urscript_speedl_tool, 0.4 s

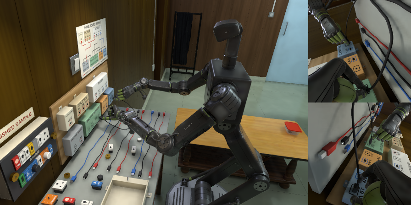R -237 706 1401, -93 35 13, -14 0 -99, 19, tips 15 24 124, 16 71 125, 6 44 74, -10 40 66, -22 39 59. L -262 713 1145, -91 38 16, -16 3 -99, 0, tips 13 -33 125, 18 -41 122, 6 -44 68, -10 -42 60, -22 -40 55. Base. Camera 794, 2 46 89, 100 -5 0

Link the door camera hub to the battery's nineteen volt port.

speedl(in_tool([-0.001, 0.001, -0.001, 0.00, -0.01, 0.00]), a=5) # right
rq_move(206) # right
set_thumb([0.000, 0.000, 0.000]) # right
set_index([0.000, 0.000, 0.000]) # right
set_middle([0.000, 0.000, 0.000]) # right
set_ring([0.000, 0.000, 0.000]) # right
set_little([0.000, 0.000, 0.000]) # right
speedl(in_tool([-0.002, -0.001, 0.007, 0.00, 0.00, 0.00]), a=5) # left
rq_move(255) # left
set_thumb([0.000, 0.000, 0.000]) # left
set_index([0.000, 0.000, 0.000]) # left
set_middle([0.000, 0.000, 0.000]) # left
set_ring([0.000, 0.000, 0.000]) # left
set_little([0.000, 0.000, 0.000]) # left
set_base([0.000, 0.000, 0.000])
